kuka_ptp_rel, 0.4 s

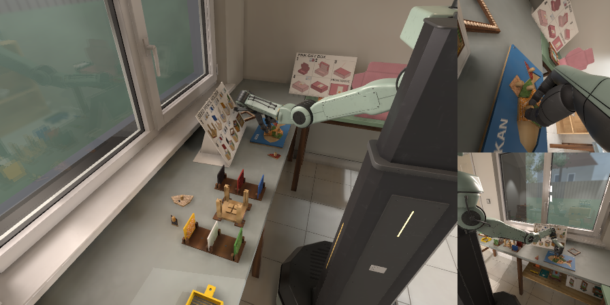R joints -61 51 40 -44 -105 74, 505 473 43, -10 -36 -93, 89 -44 8, 0, tips 20 41 149, 22 68 151, 8 52 83, -13 49 73. Torso joints 553. Base. Camera -742 339 779, 78 23 -59, 27 -96 -2

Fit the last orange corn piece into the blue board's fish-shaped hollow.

PTP_REL {A1 -0.05, A2 0.69, A3 -2.04, A4 0.25, A5 0.93, A6 0.99}
GRIP(0.0)
